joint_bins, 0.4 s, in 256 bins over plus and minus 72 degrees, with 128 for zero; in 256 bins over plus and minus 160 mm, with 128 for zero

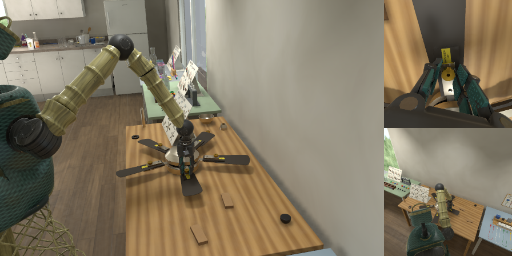R joints 126 2 -28 107 -135 30 -82, 664 -470 859, 0 0 -100, -38 93 0, 35. Torso joints 662. Base. Camera -517 -1375 1708, 75 54 -39, 58 -82 -4

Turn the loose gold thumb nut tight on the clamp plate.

134 140 139 129 95 119 65 79 128 128 128 128
